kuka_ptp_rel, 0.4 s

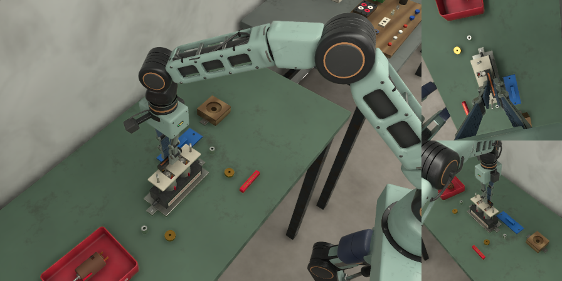R joints 14 42 18 75 -13 65 -63, 618 -27 994, 0 0 -100, 93 -37 0, 12. Torso joints 374. Base. Camera 333 531 1841, 19 -59 -79, -95 -31 1

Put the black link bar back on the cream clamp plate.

PTP_REL {A1 -0.15, A2 1.84, A3 -0.41, A4 0.76, A5 -0.44, A6 -2.44, A7 0.21}
GRIP(6.6)
